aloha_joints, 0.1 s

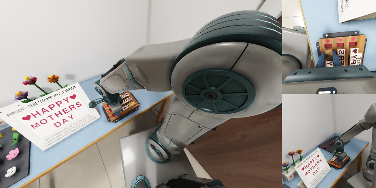R joints -30 -5 10 136 2 49 -69, 283 189 32, -1 0 -100, 95 30 -1, 23. Torso joints 327. Camera -4 129 532, 59 -18 -79, -28 -96 0
[-0.518, -0.083, 0.170, 2.379, 0.029, 0.848, -1.209, 0.21, 0.327]

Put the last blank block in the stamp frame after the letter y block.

[-0.518, -0.083, 0.171, 2.379, 0.029, 0.848, -1.208, 0.34, 0.327]
